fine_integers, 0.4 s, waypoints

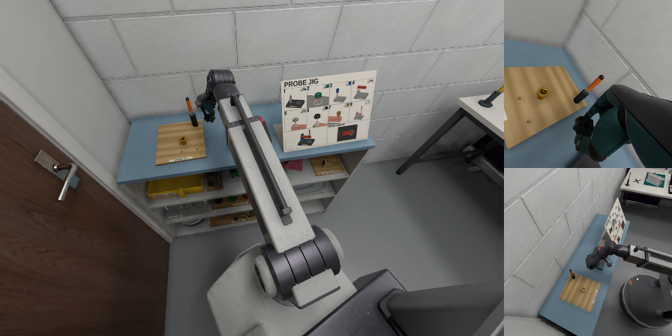R 687 -34 149, 0 1 -100, 98 18 0, 13, tips 15 23 122, 15 70 123, 7 32 71, -8 28 65, -17 31 57. Camera 18 135 690, 51 -29 -81, -49 -87 0
68650,-3413,14926,-20023,-24142,-139,1280,1525,2307,12151,1530,6955,12283,671,3218,7071,-780,2827,6497,-1705,3064,5682

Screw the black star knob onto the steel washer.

65712,-11772,16805,-20144,-24074,3,22,1708,3760,11809,1709,5512,12015,670,3291,6944,-794,2822,6412,-1667,3063,5722
